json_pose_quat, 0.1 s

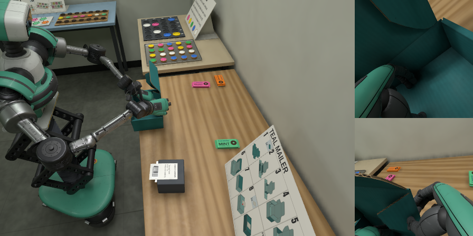R 608 -101 957, 2 76 -65, 100 -3 -1, 8, tips 14 37 121, 23 60 123, 6 60 123, -10 40 64, -21 40 58. L 550 12 817, 0 0 -100, -100 3 0, 56, tips 14 -12 124, 23 -84 125, 6 -82 124, -10 -40 64, -22 -39 58. Base. Camera 573 -974 1706, 10 71 -70, 99 -16 -3
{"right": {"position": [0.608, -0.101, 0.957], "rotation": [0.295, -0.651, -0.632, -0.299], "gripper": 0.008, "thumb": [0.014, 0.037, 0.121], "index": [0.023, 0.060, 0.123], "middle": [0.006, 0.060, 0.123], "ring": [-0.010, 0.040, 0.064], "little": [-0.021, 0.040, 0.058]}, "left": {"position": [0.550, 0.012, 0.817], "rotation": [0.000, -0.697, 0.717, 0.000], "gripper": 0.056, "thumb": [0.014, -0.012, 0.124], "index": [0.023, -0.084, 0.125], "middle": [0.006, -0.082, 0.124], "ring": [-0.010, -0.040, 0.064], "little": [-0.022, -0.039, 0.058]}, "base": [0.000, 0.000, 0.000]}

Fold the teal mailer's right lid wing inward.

{"right": {"position": [0.613, -0.095, 0.957], "rotation": [0.295, -0.651, -0.632, -0.300], "gripper": 0.000, "thumb": [0.017, 0.052, 0.116], "index": [0.022, 0.050, 0.121], "middle": [0.006, 0.049, 0.119], "ring": [-0.009, 0.040, 0.061], "little": [-0.021, 0.039, 0.055]}, "left": {"position": [0.548, 0.014, 0.804], "rotation": [-0.005, -0.697, 0.717, 0.010], "thumb": [0.015, -0.012, 0.124], "index": [0.023, -0.083, 0.125], "middle": [0.006, -0.083, 0.125], "little": [-0.021, -0.039, 0.057]}}
